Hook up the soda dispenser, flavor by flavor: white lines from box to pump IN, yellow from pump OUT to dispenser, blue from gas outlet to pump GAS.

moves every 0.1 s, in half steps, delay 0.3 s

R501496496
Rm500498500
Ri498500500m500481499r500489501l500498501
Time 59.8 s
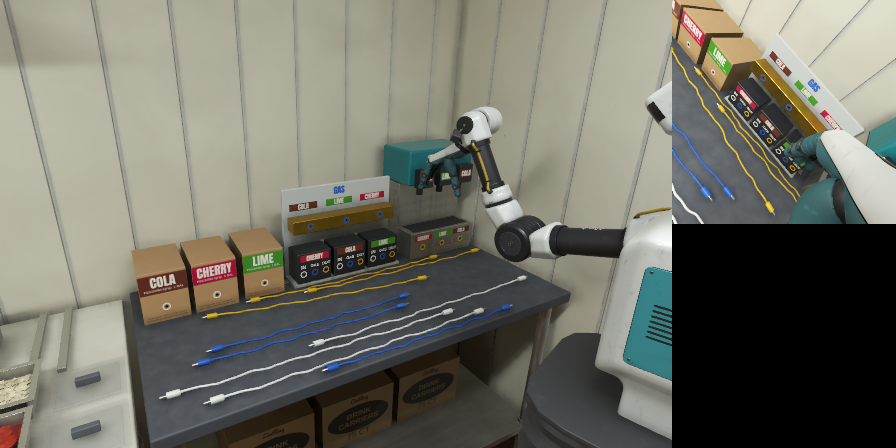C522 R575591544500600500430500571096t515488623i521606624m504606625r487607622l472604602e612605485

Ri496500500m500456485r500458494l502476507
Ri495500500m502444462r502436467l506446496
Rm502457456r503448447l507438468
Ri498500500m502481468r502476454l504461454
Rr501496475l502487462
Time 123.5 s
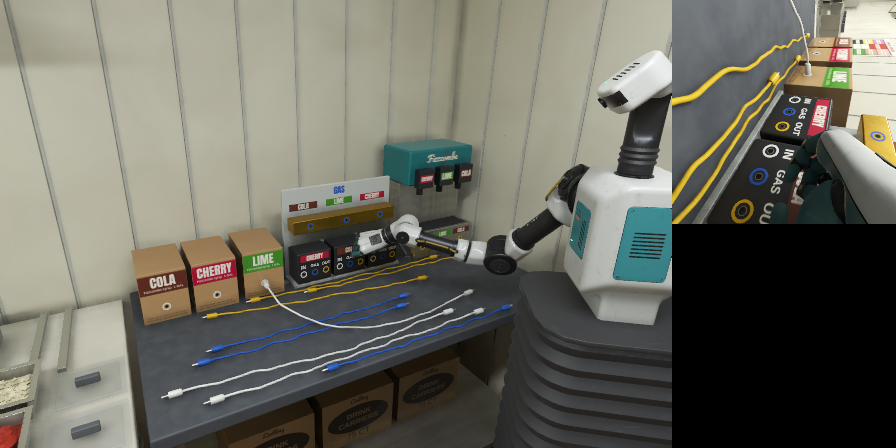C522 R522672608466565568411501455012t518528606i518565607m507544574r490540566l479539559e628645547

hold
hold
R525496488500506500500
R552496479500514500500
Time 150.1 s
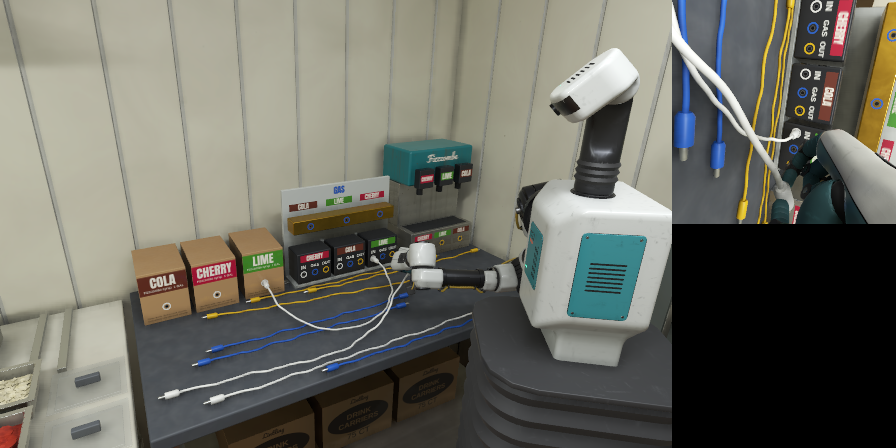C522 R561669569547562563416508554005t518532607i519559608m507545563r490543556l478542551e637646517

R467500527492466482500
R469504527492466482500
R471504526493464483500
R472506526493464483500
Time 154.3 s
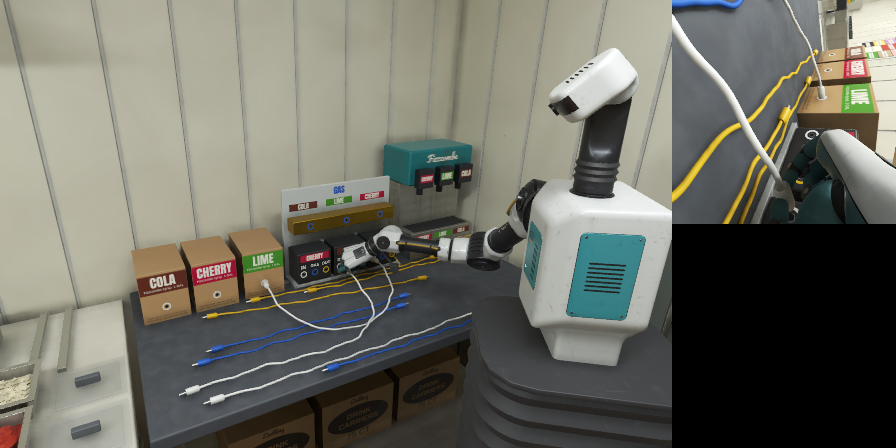C522 R510683594470576558411500454004t519533607i518558608m507545562r490544556l478542550e609635533

R494498506
R495498506
R495498506
R495500506
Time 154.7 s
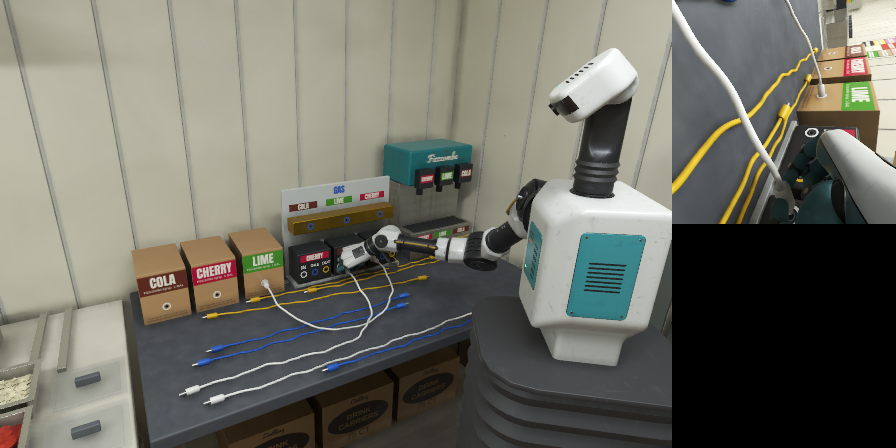C522 R509683595470576558411500454005t519532607i518558608m507545562r490544556l478542550e607635533

R495498506
R495496506
R498496507
R496494508
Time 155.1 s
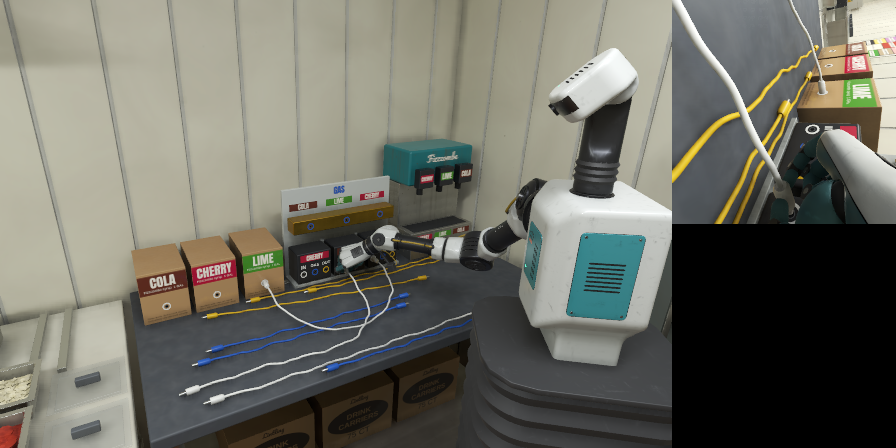C522 R507684597470576558411500454005t519532607i518559608m507545562r490544556l478542550e605635532

R498496507
R497496505
R498496507t500510495i502491496l500499501
R497494509t500512494i502490495
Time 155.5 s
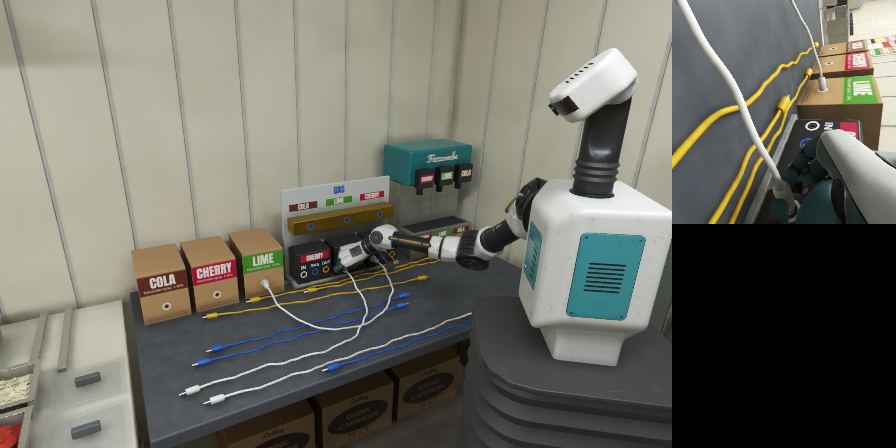C522 R507684599470576558411500454005t519532607i518559608m507545562r490544556l478542550e602634532

R501496497500500500500t500514492i503487493
Rt499515492
hold
R501494497t501514493i497487492
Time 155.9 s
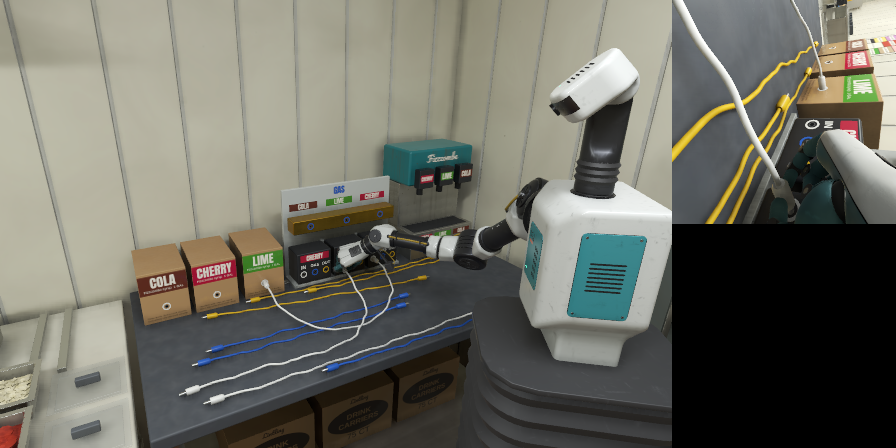C522 R506684600470576558411500454005t520532607i519559608m507545562r490544556l478542551e600634532

hold
hold
Rt504514492i501485490
Rt504515491
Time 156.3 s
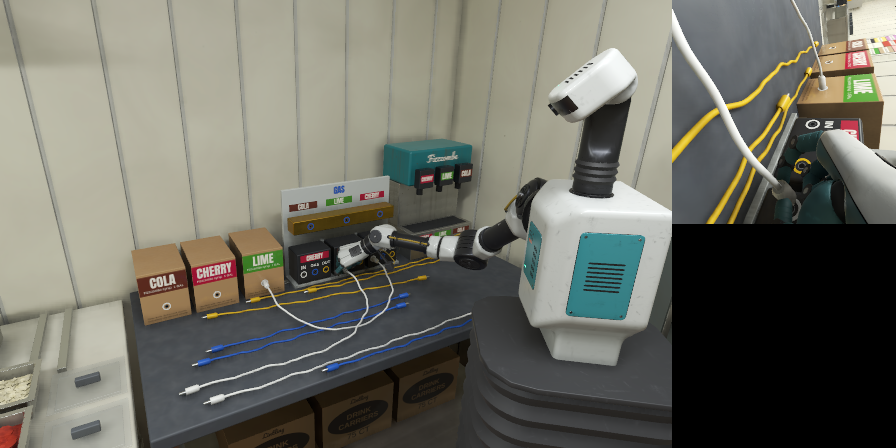C522 R506684599470576557411500454003t516534606i522559608m507545562r490544556l478542551e601634533

R505496494t503514492i502486492
R515494474t501509495i501491495l500501499
R521496460t501508496
R517494467
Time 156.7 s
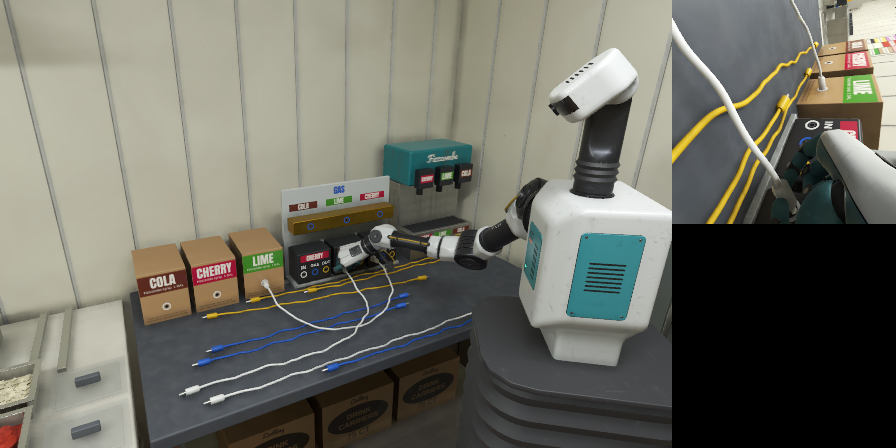C522 R506684599470576558411500454004t519533607i519559608m507545562r490544556l478542551e601634533

R508496485l501500500
Ri501492496
hold
hold
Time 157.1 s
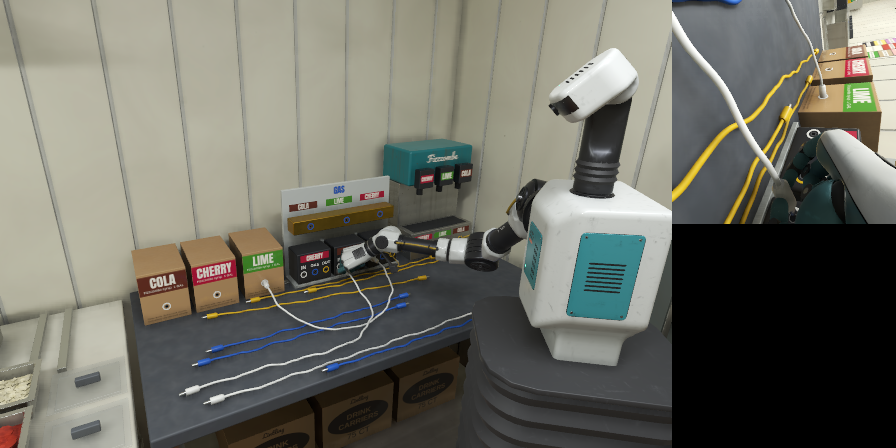C522 R509684594470576558411500454005t519533607i518559608m507545562r490544556l478542550e608636532

hold
R501496497
R498496501
R497498505
R494500508
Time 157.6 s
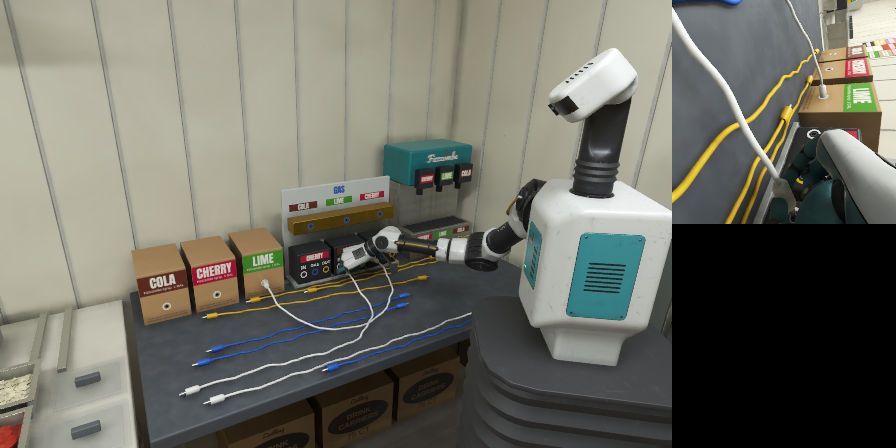C522 R509684594470576558411500454005t520532607i518559608m507545562r490544556l478542550e608636533

R494500508501498502500
R494498506
R495498506
R495498506
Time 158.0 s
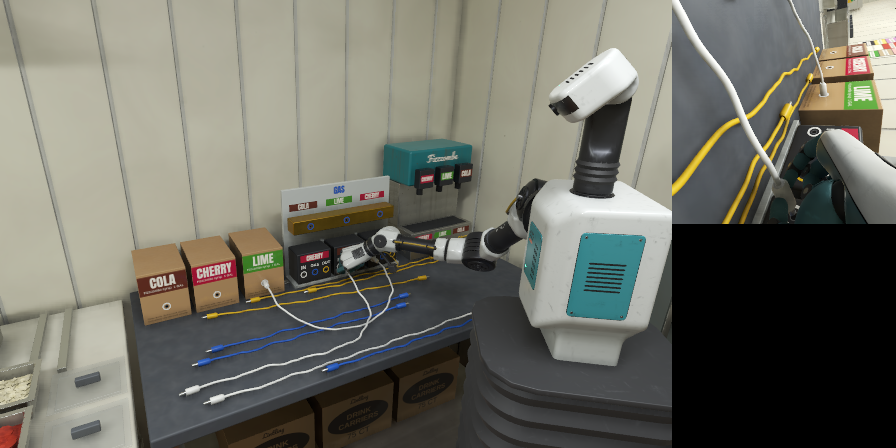C522 R508684596470576558411500454005t520532607i518559608m507545562r490544556l478542550e606635532

R496498508
R496496508
R495496506
R497496505
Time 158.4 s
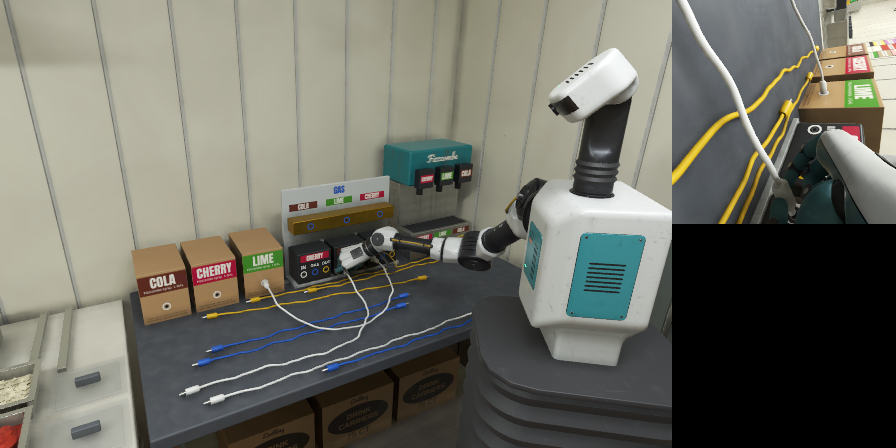C522 R507685598469576558412499453005t520532607i518559608m507545562r490544556l478542550e603635532

R497492505
R497490505
R498488507
R497490509t500509495i502491495
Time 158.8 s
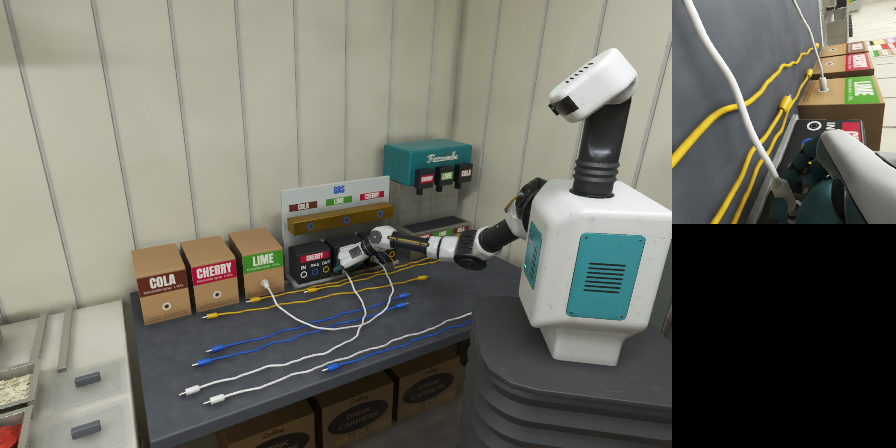C522 R506685600469576558412500453005t520532607i518559608m507545562r490544556l478542550e600634532

R499492509t499511494i502489494
R497494509t499513494i502488493
R501496497t499515492i503486491
R505496494t500516492i503485491
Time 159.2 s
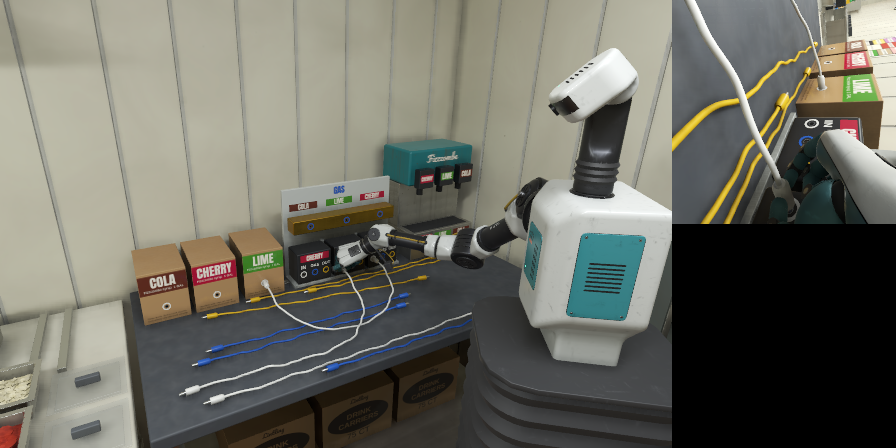C522 R505684601469576557412500453005t520533607i518559608m507545562r490544556l478542550e598633533

hold
Rt501516491
hold
hold
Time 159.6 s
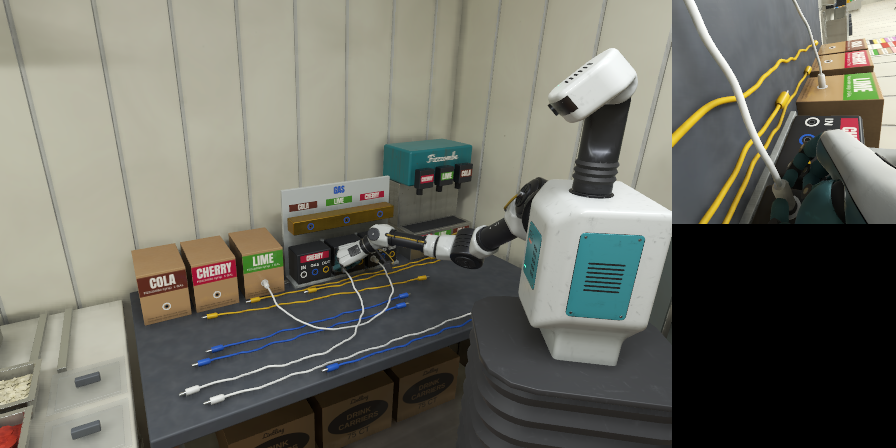C522 R505684601469576558412500453004t519533607i519559608m507545562r490544556l478542550e598633533

R500494500508500504500t501517491i502484490
R497492505515500508500t501518490i502483489
R497492511520500510500
R497492516520502510500
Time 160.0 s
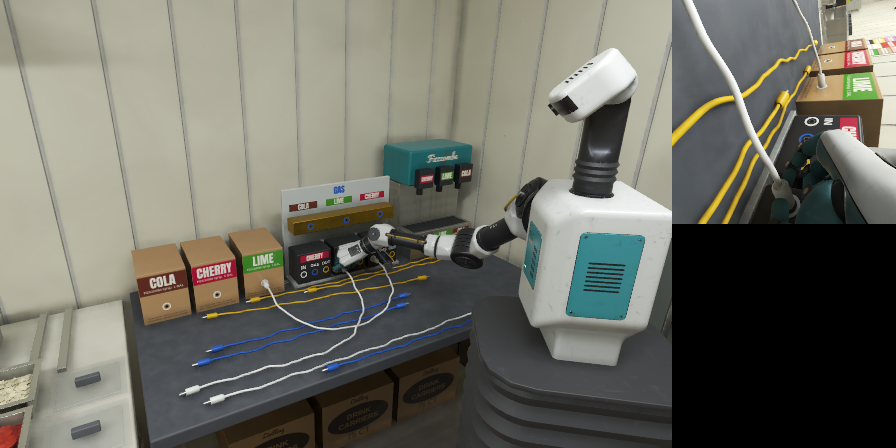C522 R505684601469576558412500453004t519533607i520559608m507545562r490544556l478542550e598633533

R495492518515502508500
R493490519
R495492518
hold
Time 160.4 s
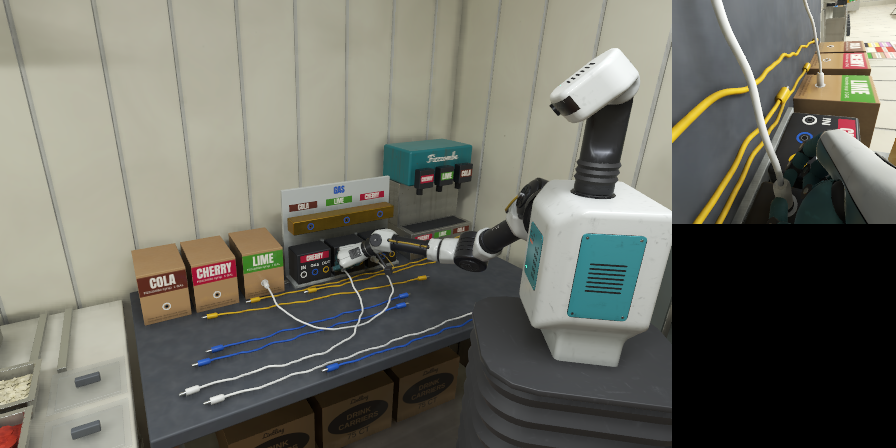C522 R504684602465567566412499453004t520533607i519559608m507545562r490544556l478542550e600635531

hold
hold
hold
R503494501
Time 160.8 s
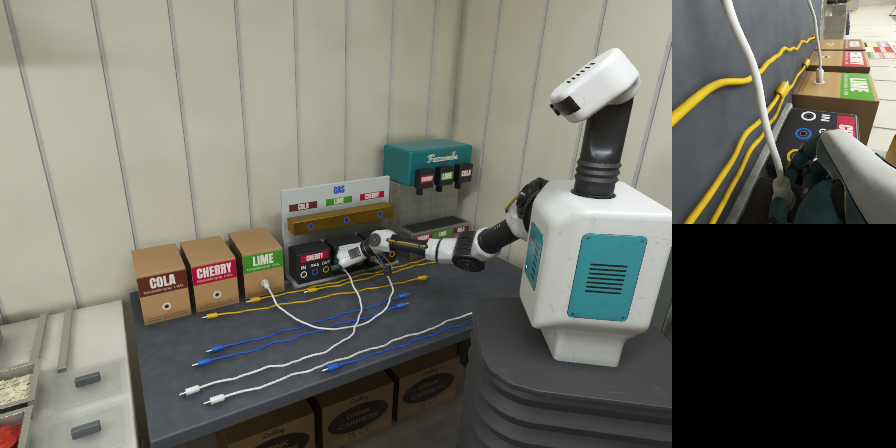C522 R504684604464565567412499453004t521533607i519559608m507545562r490544556l478542550e599635531

R503494497t499513494i502487493
R505494496t500505498i501495498
Rt500499500i500501500
Rt500496500i500503500
Rt500494499i500505499
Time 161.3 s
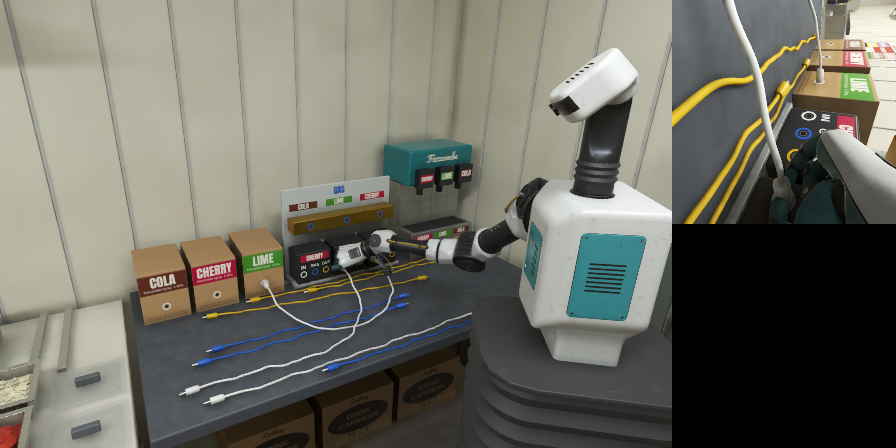C522 R504683604464565567412500453004t520533607i519559608m507545562r490544556l478542550e599635531

Rt498494500i499506499m500499505r500498504l500498503
Rt498498500i499505499m500499506r500497506l501497504
Ri499502500m500500506r500499504l500499505
R501492496t499502500m499500506r500499506l500499503
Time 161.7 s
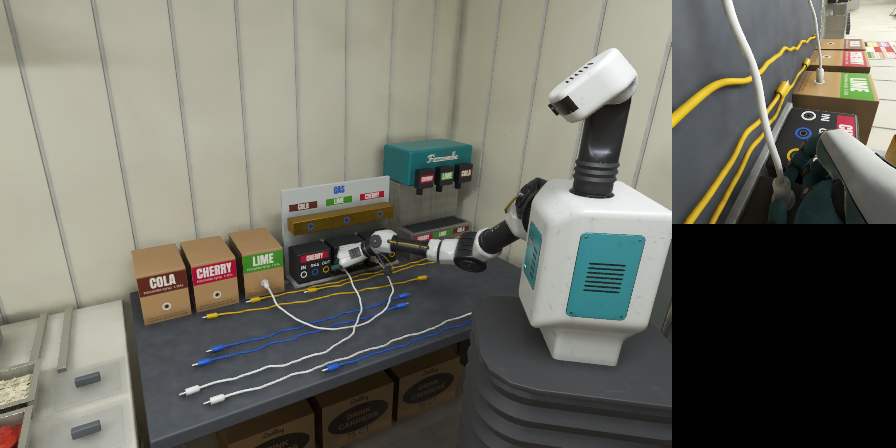C522 R504683604464565567411500454009t520529607i519562608m507545562r490544556l478542550e600635531

R505476488500498500500t499501500m499500506r500499505
R509458476501494497500l500500503
R515444455500482494500m500500502l501500502
R515444436500472487500m500500501r500500501
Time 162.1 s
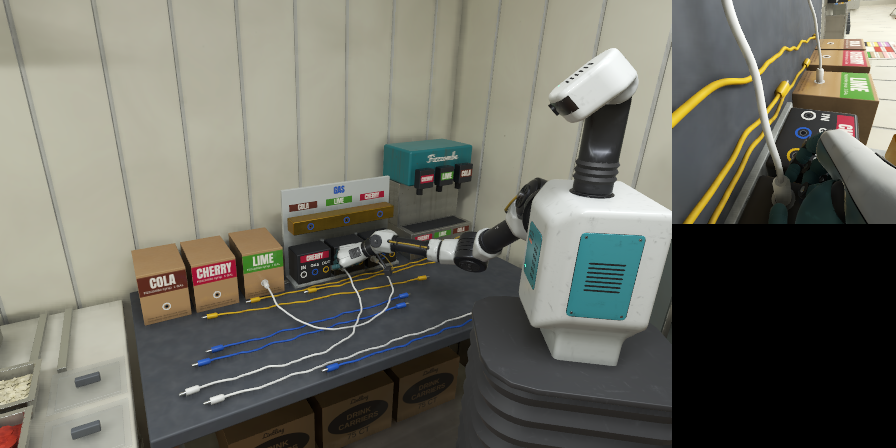C522 R504683604464565567411500454013t518527607i518566608m507544569r490541561l478540555e600635531

R513456422500466485500l500500502
R507474418500464485500
R506488427498470488500
R503494442498480492500l501499501
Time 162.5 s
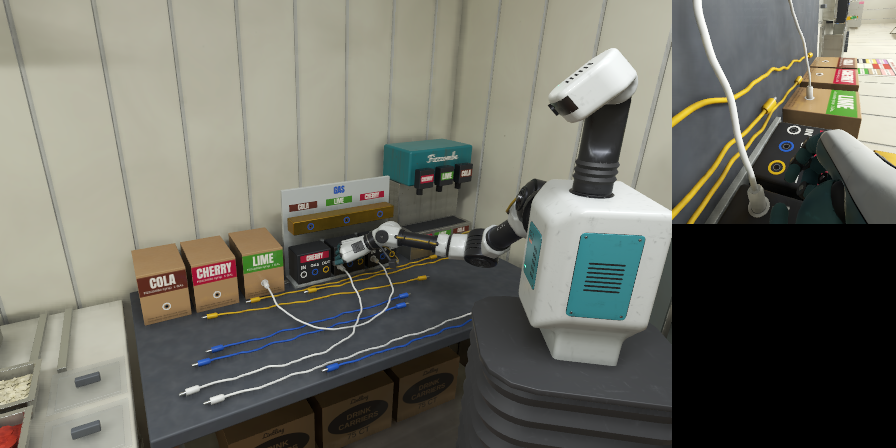C522 R506675597460566564417503445012t518528607i518566608m506544573r490540566l479540558e610633535

R501498464499490496500
hold
hold
hold
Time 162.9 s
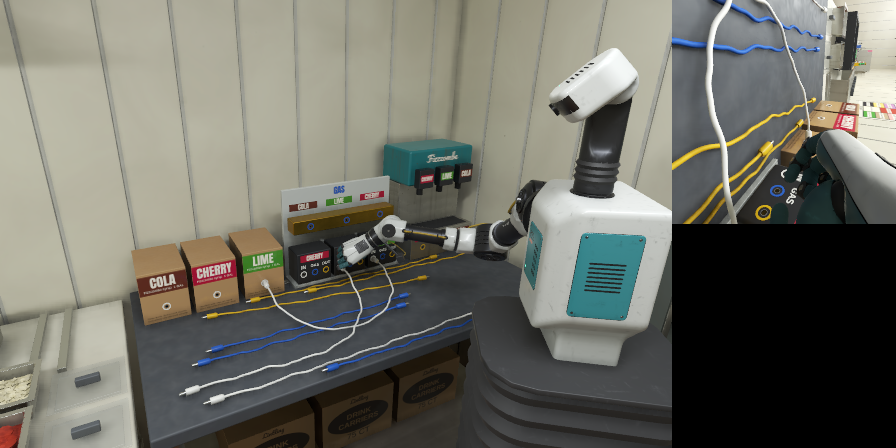C522 R507672583454569556429509430012t518528607i518566608m506544574r490540566l478539559e615630537

hold
B503502500
B508505500
B513509500
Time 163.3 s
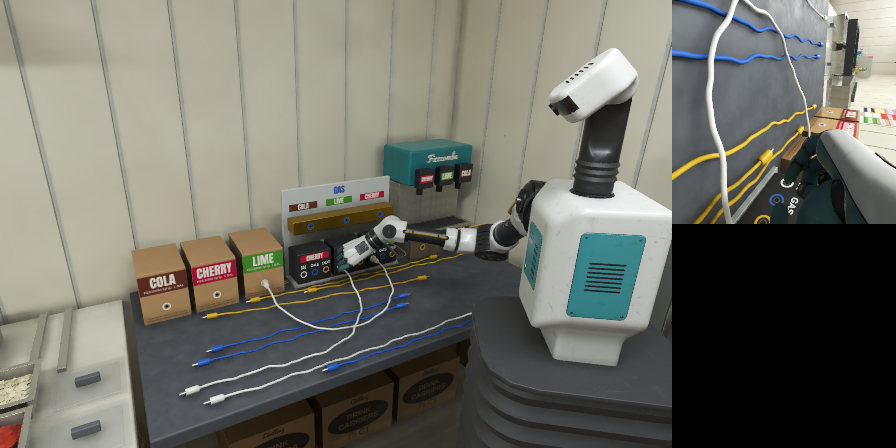C522 R507672581454570555431510429012t518528607i518566608m506544574r490540566l479539560e616630537

B518513500
B524516500
B529519500
R497498499 B533523500
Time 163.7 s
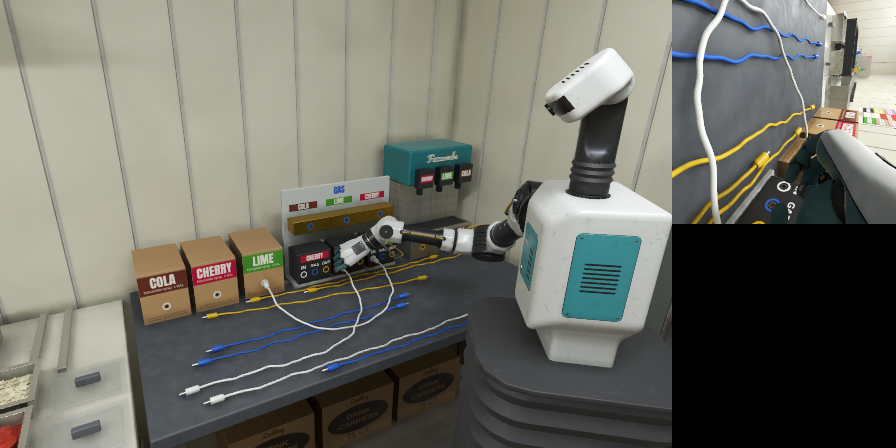C522 R503672579454570555431509429012t518528607i518566608m506544574r490540566l479539560e612630536

B537526500
B542528500
B545530501
B548532501
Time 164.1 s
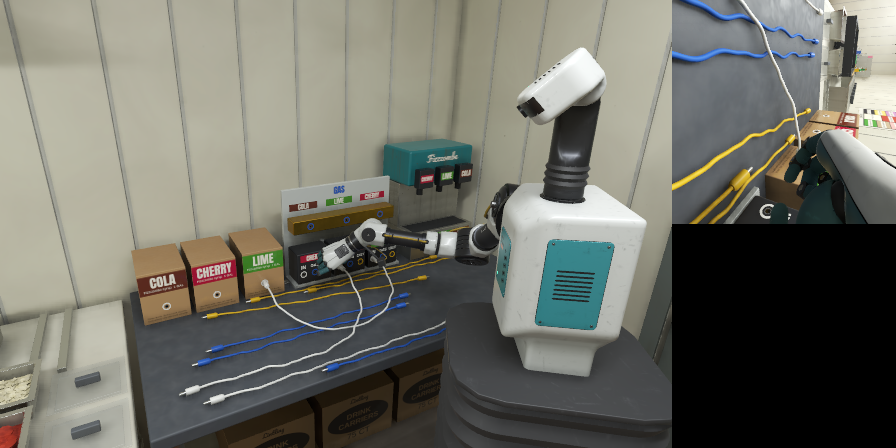C522 R489672573454570555430510429012t518528607i518566608m506544574r490540566l479539560e599630530

B549533500
B551534500
B553536500
B553536500
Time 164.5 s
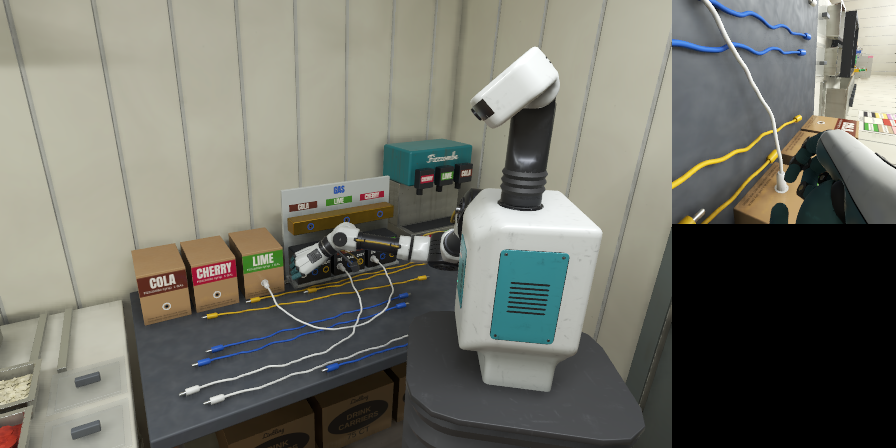C522 R466672563454570555431510429012t518528607i518566608m506544574r490540566l479539560e578630521

B552535500
B552535500
B550534500
B548533500
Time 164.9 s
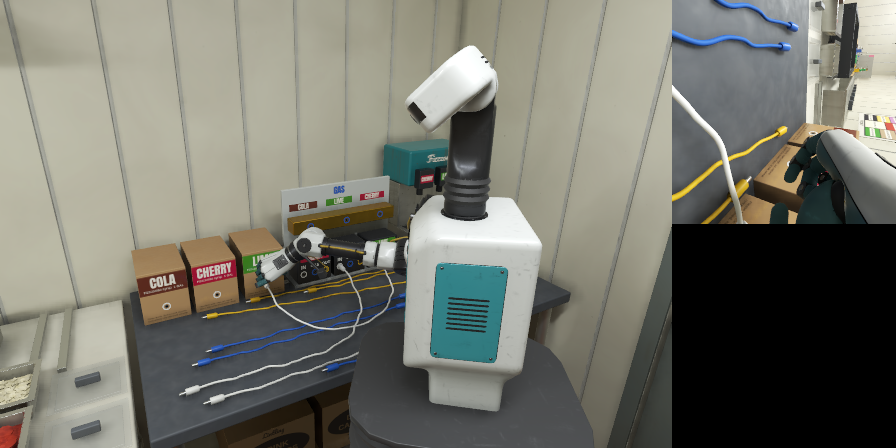C522 R441672553454570555431510429012t518528607i518566608m506544574r490540566l479539560e553630510

B547532500
B543529500
B540527500
B535524501
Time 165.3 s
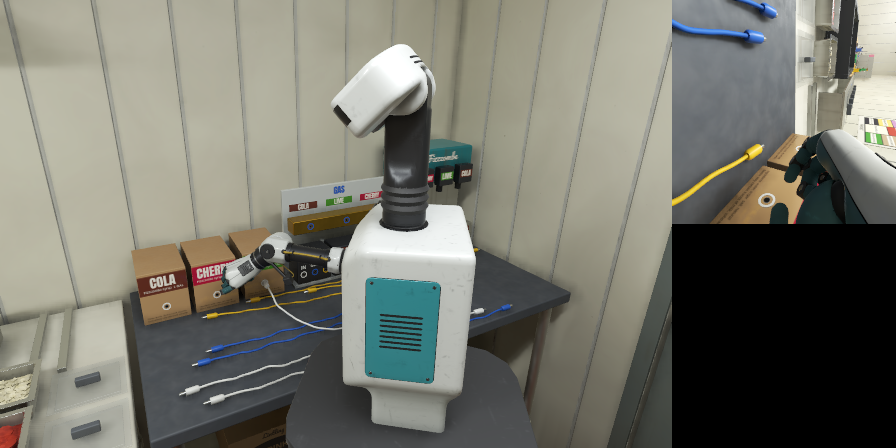C522 R417672542454570555431510429012t518528607i518566608m506544574r490540566l479539560e528630500

B531521501
B526517500
B521514500
B516511500
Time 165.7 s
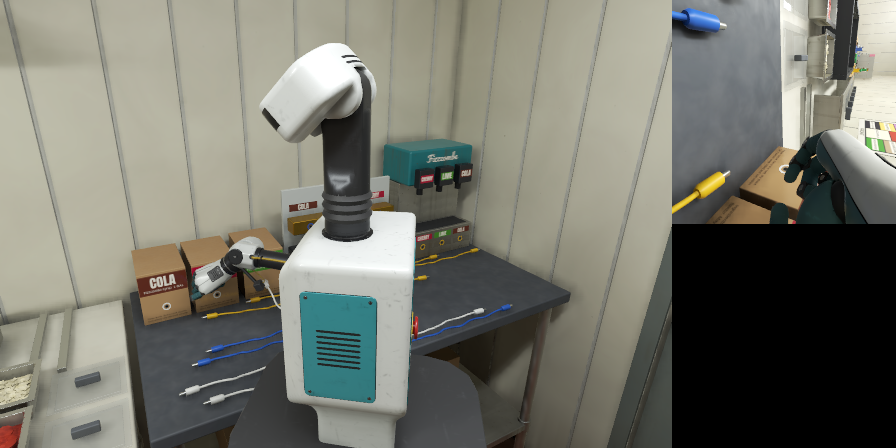C522 R398672534454570555431510429012t518528607i518566608m506544574r490540566l479539560e509630492

B511507500
B505503500
hold
hold
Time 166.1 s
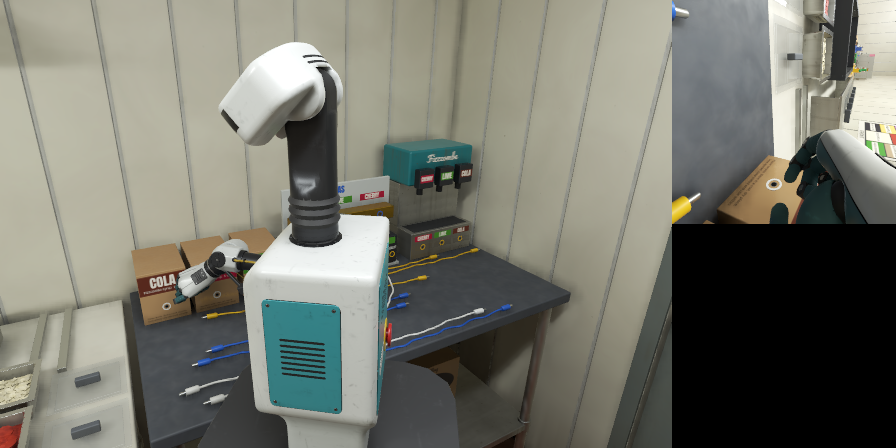C522 R388672530454570555431510429012t518528607i518566608m506544574r490540566l479539560e498630487

hold
hold
R507496475500494500500
R518496450500486500500
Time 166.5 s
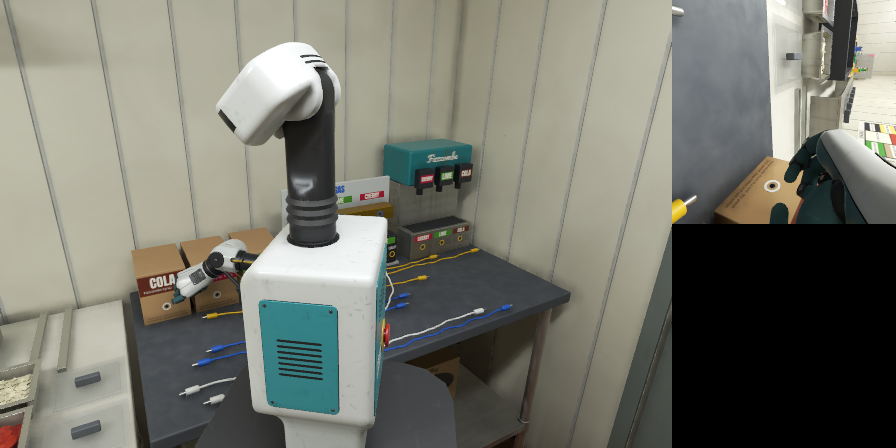C522 R388672530454570554431510429012t518528607i518566608m506544574r490540566l479539560e497630487

R529498426498474501500
R535498413498466501500
R535498411496462501500
R532496416496460501500
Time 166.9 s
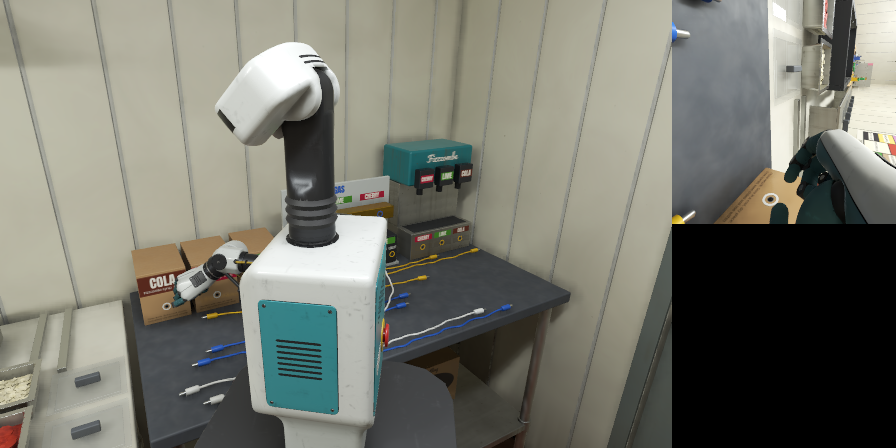C522 R390672524450570552435510425012t518528607i518566608m506544574r490540566l479539560e500629487

R528496424496460501500
R525496427496458501500
R524498431496458501500
R524496431496458499500
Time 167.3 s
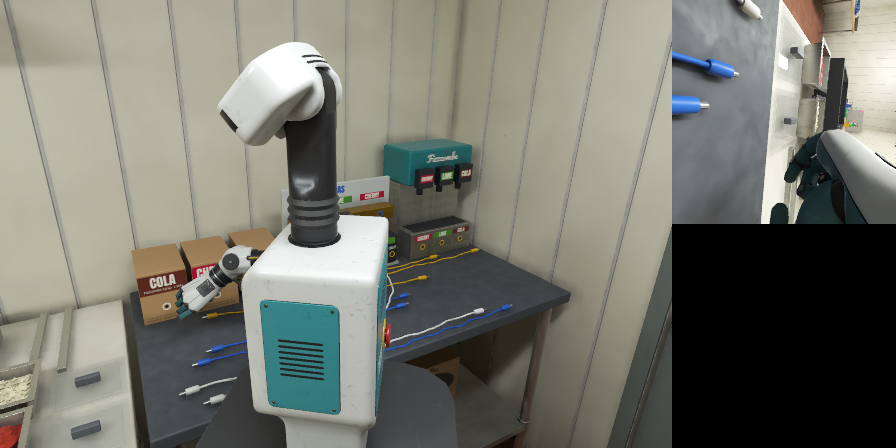C522 R396672507438570536456508410012t518528607i518566608m506544574r490540566l479539560e509619493

R525496433496460499500
R522496432496460501500
R523498434496460501500
R522498432496458501500
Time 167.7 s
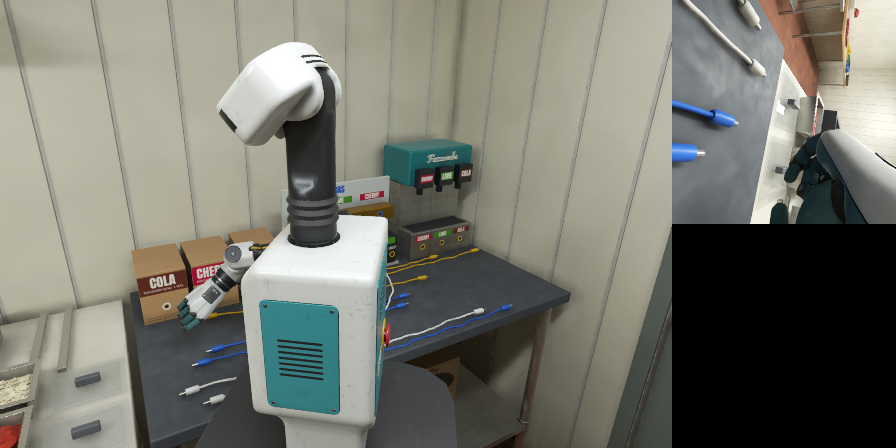C522 R401672493431571516483505402012t518528607i518566608m506544574r490540566l479539560e511611496

R524498429496458499500
R525500427496460499500
R526504423498460501500
R526510418498460501500
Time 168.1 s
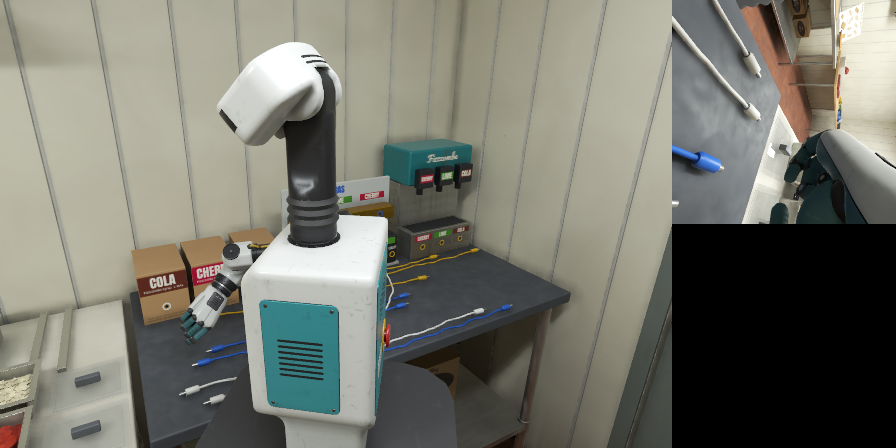C522 R406672479429570495510503401012t518528607i518566608m506544574r490540566l479539560e511613496

R525528419496462501500
R523548428496466499500
R514554451497478499500
R505548477499490498500
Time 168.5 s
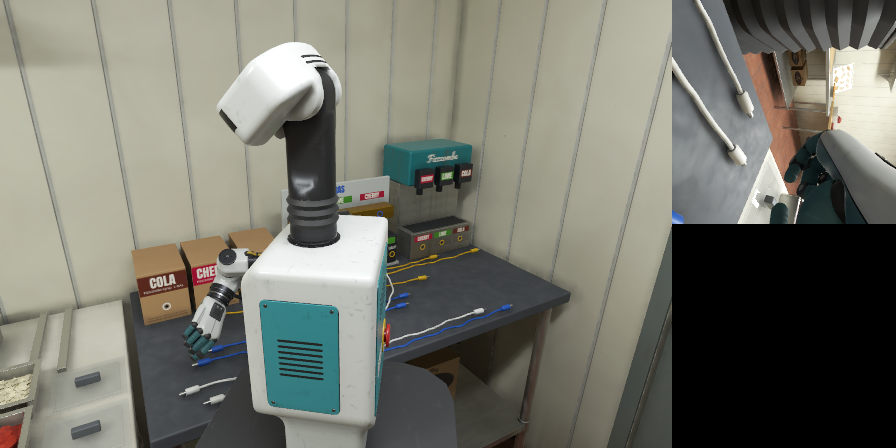C522 R411674463433569475536502407012t518528607i518566608m506544574r490540566l479539560e509621492

R502528493
hold
hold
hold
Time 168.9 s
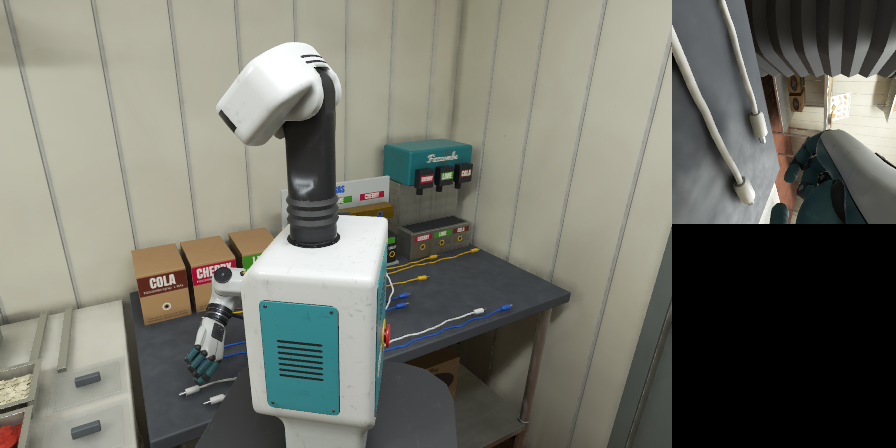C522 R414684455437569465548500412012t518528607i518566608m506544574r490540566l479539560e507636481

hold
hold
R498498501
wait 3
R495510497
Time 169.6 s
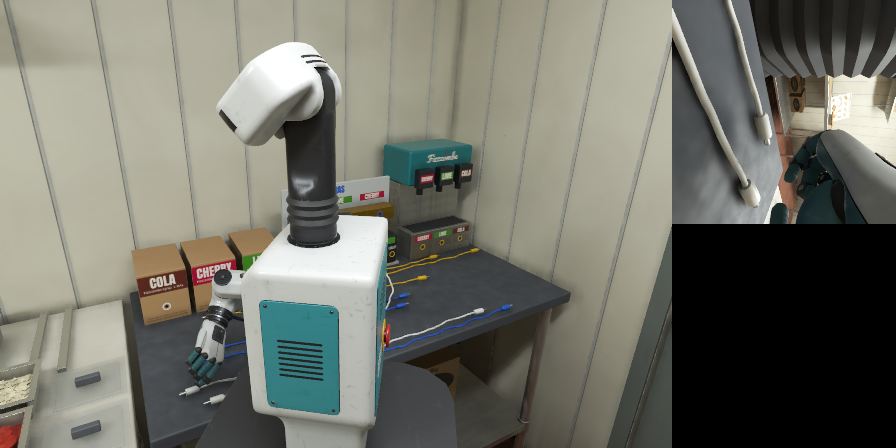C522 R414685455437569465548500412012t518528607i518566608m506544574r490540566l479539560e507637480

R492522496500498500500
R491536497500496500500
R491540497
R494536495
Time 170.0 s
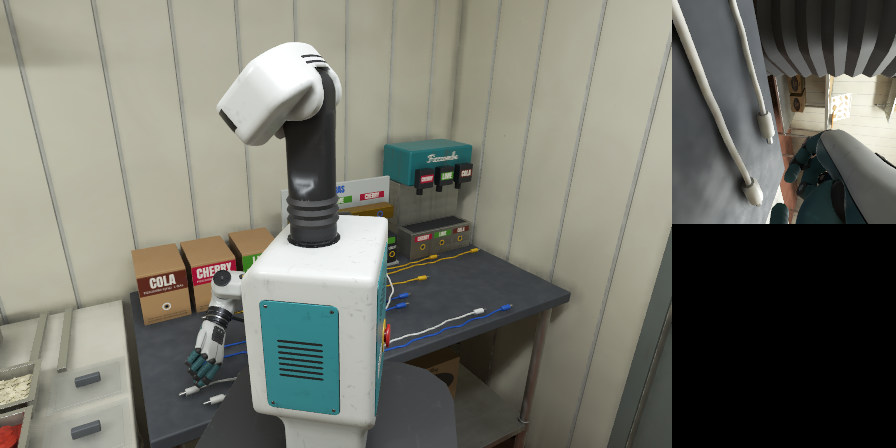C522 R413686455437569465548500412012t518528607i518566608m506544574r490540566l479539560e506638479

R497526497
R499514498
hold
hold
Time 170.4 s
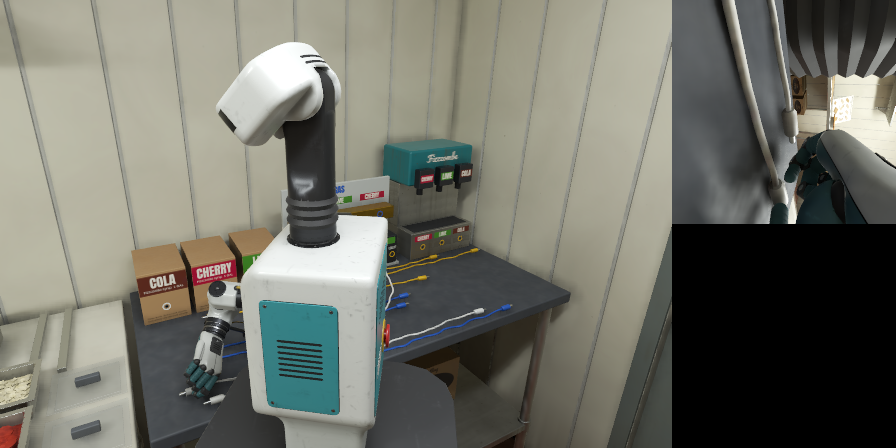C522 R412694455437569464550500413012t518528607i518566608m506544574r490540566l479539560e503644473

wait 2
R502496499t500505500i500495500
hold
R499496498
Ri501495500
Ri501495500
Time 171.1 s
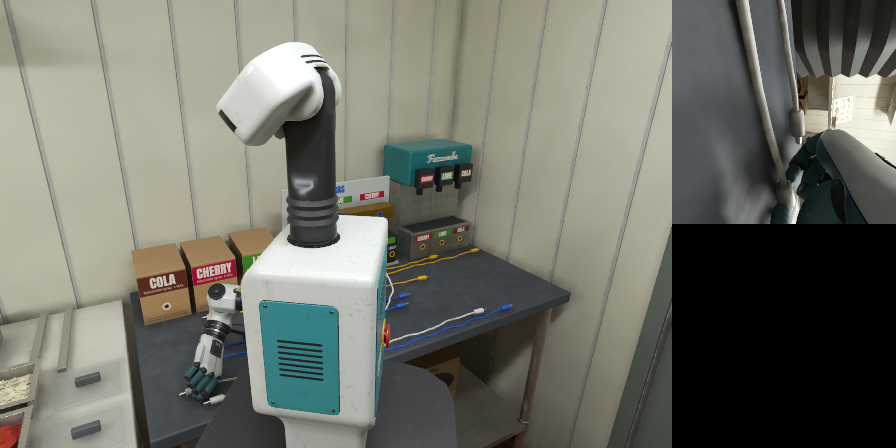C522 R412695455437569464550500413011t517529607i517565608m506544574r490540566l479539560e502645472

Rt500498499i500499499
Rt501501498i500497498m500500499r500500499l500501499
R503484501t501507496i501493495m500500497r500500497l500500498
R506462505t502513494i502489493l500500497
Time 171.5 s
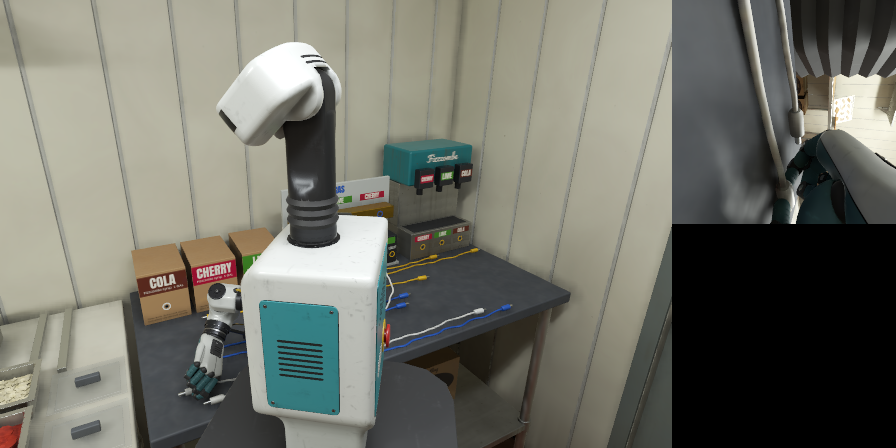C522 R412695455437569464550500413005t517532607i518560609m506544574r490540566l479539560e502645472

R507434510501506502500t501508497i502493496m500500497r500500497l501500497
R505412517500518500500t500505497i501495497m500500497r500500497
R499404523499530498500m500500497r500500497l501501498
R490412528499536498500t500506497i501493496m500500497r500500497l500500498
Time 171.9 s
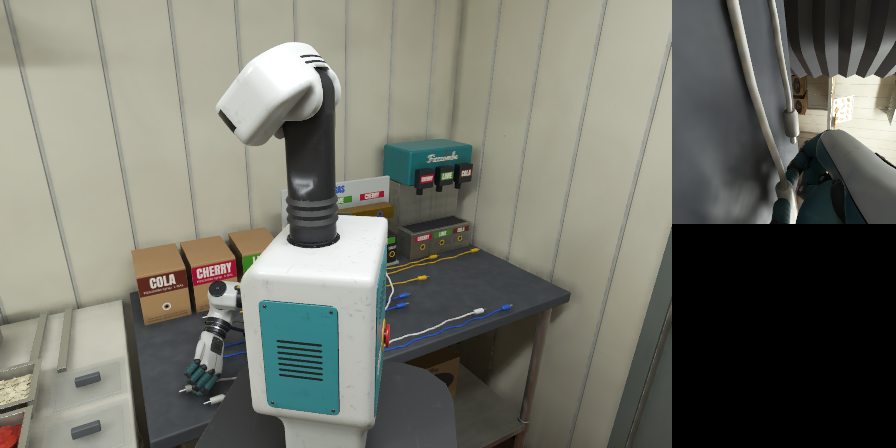C522 R412692455437569464550500413004t518533606i518560607m506544571r490540564l479539558e503643475

R479432534499538498500t501508496i502491495m500500497r500500497l500500498
R471450541497540499500t501509495i502489494m500500497l500500498
R466466546497540499500t501511494i502488493m500500497r500501497l500501498
R465476549499540498500t501509495i502489494m500500497l500501498
